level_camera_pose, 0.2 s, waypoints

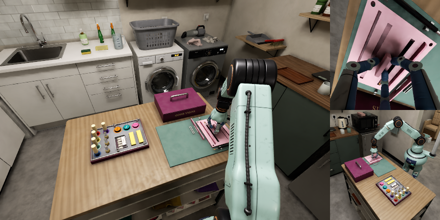R 298 687 615, 0 100 0, -95 1 -30, 31, tips 0 -23 147, 21 12 146, -21 12 146. Base. Head -34 41. Camera 724, 0 66 75, 100 0 0
R574672404500600500405501470031t500500500i500500500m500500500 B500500500 E500500

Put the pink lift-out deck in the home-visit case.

R574672404500600500405501470020t500510500i493496500m507496500
